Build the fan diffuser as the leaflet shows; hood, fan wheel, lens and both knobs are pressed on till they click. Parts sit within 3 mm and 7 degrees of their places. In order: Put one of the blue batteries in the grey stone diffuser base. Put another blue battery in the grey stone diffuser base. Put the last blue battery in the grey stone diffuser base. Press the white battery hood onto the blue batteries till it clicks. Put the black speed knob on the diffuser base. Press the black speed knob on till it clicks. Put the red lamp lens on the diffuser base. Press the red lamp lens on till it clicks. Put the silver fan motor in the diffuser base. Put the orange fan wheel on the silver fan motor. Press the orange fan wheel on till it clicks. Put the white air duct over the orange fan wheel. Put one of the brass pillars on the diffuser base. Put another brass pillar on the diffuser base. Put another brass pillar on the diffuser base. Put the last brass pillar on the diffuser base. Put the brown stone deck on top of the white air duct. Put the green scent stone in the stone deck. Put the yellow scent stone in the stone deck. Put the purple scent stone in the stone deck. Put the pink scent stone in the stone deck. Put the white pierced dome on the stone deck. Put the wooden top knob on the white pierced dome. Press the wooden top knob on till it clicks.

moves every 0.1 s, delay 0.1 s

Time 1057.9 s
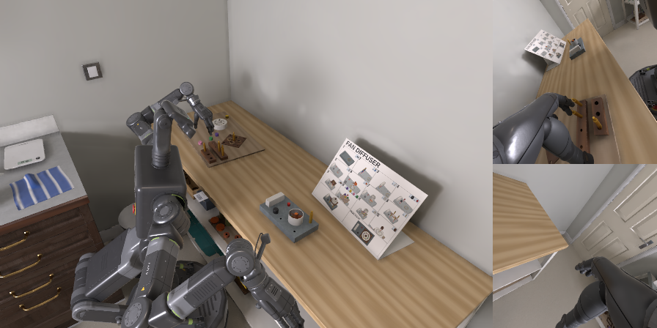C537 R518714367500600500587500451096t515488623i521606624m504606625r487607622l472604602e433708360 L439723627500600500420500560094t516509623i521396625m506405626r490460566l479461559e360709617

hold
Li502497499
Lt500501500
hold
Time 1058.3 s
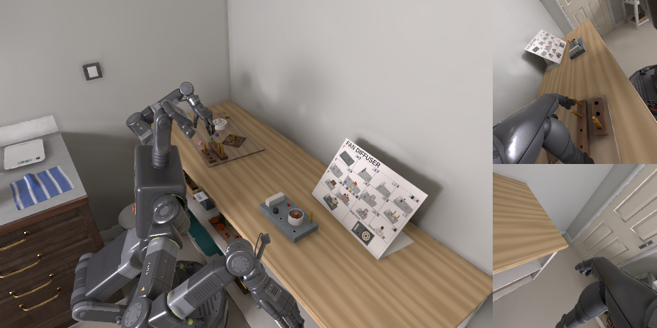C537 R518714367500600500587500451096t515488623i521606624m504606625r487607622l472604602e433708360 L439723627500600500420500560096t515512623i524394624m506394625r490460566l479461559e360709617

hold
L500489498501502499500t500494502i500501501m500501500
L499481496502504498500t500488502i500507501m500506500
L496489491505510495500i500511501m500512500
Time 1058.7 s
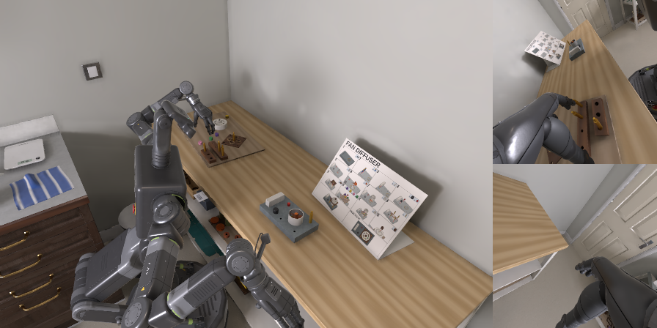C537 R518714367500600500587500451096t515488623i521606624m504606625r487607622l472604602e433708360 L439720626501600501421500562096t515510624i524395625m506395625r490460566l479461559e360709618

L494505487507515492500t500489500i500514501m500512500
L493515485508518490500t500491499i500512500m500512500
L492519485509518490500t500491499i500511500m500512500
L494519489507514493500t500489500i500510500m500512500
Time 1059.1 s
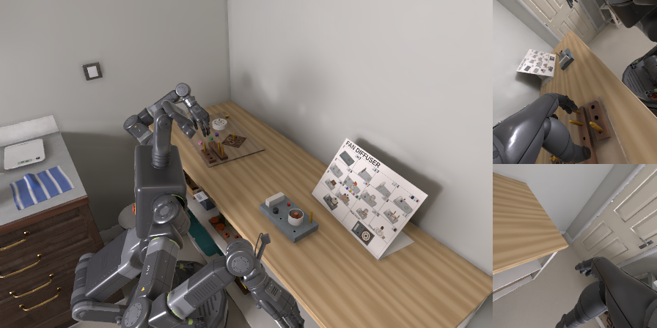C537 R518714367500600500587500451096t515488623i521606624m504606625r487607622l472604602e433708360 L436722621514599510437501577070t515495624i524411626m506409625r490460566l479461559e356711615

L497519493504509496500t500487500i500511500m500512500
L500520497501504498500t500488500i500511500m500512500e493509492
L500520499t500497500i500501500m500501500
L500512500i500502500m500501500
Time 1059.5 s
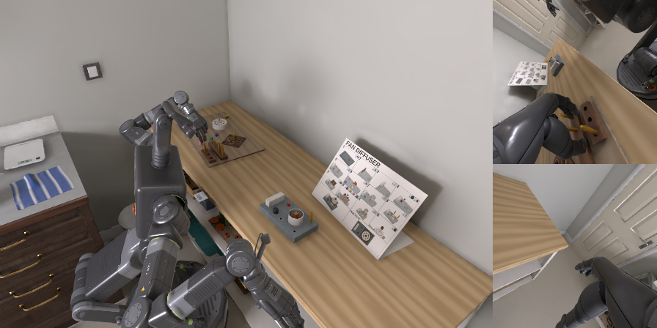C537 R518714367500600500587500451096t515488623i521606624m504606625r487607622l472604602e433708360 L435731619521597514446500584042t515482624i524424626m506424625r490460566l479461559e351715610

L500504500500500500500t500498500i500503500m500502500
Li500505499m500505499
Lt500498500i500503500m500502500
Lt500498500i500502500m500501500
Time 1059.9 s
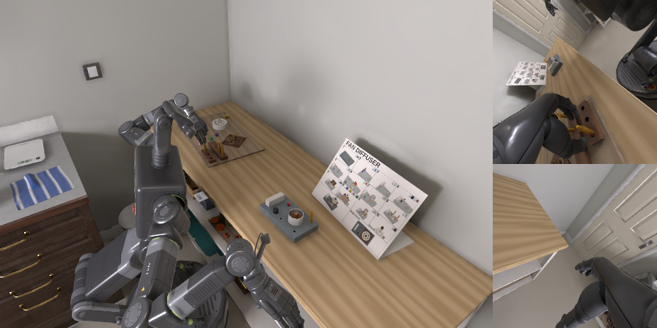C537 R518714367500600500587500451096t515488623i521606624m504606625r487607622l472604602e434708360 L435733618521597514446500584038t515480624i524428625m506427625r490460566l479461559e350716609

Lt500493499i500503500m500503500r500500499l500500499
Lt500498500i500501500m500501500r500500501l500501500
Li500499500
Lt499503500r500500501l500500501
hold
Lt500501500i500499500
